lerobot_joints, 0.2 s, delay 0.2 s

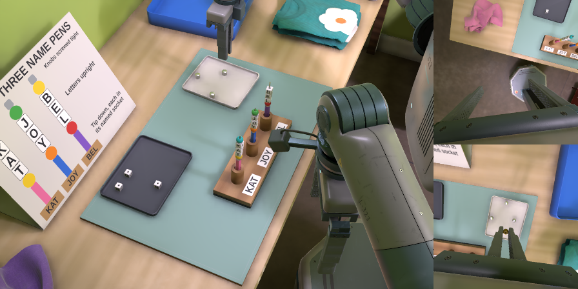R joints 116 59 -120 116 -82 77 -106, 531 -350 126, 1 0 -100, -37 -93 -1, 15. L joints 132 62 -94 133 127 -101 73, 363 298 332, 0 0 -100, 0 -100 0, 128. Torso joints 624. Base. Camera 513 771 1098, 2 -64 -77, -100 -3 0
{"right_j1.pos": 115.9, "right_j2.pos": 58.9, "right_j3.pos": -120.0, "right_j4.pos": 115.6, "right_j5.pos": -81.6, "right_j6.pos": 77.4, "right_j7.pos": -106.1, "right_grip.pos": 12, "left_j1.pos": 131.8, "left_j2.pos": 62.5, "left_j3.pos": -93.8, "left_j4.pos": 132.7, "left_j5.pos": 127.2, "left_j6.pos": -100.9, "left_j7.pos": 73.3, "left_grip.pos": 100, "t1.pos": 624.3, "forward.pos": 0.0, "left.pos": 0.0, "turn_left.pos": 0.0}

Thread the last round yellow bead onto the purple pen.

{"right_j1.pos": 123.5, "right_j2.pos": 49.6, "right_j3.pos": -114.2, "right_j4.pos": 127.5, "right_j5.pos": -71.8, "right_j6.pos": 79.3, "right_j7.pos": -88.3, "right_grip.pos": 10, "left_j1.pos": 131.7, "left_j2.pos": 62.5, "left_j3.pos": -93.8, "left_j4.pos": 132.7, "left_j5.pos": 127.1, "left_j6.pos": -100.8, "left_j7.pos": 73.3, "left_grip.pos": 100, "t1.pos": 624.9, "forward.pos": 0.0, "left.pos": 0.1, "turn_left.pos": 0.0}
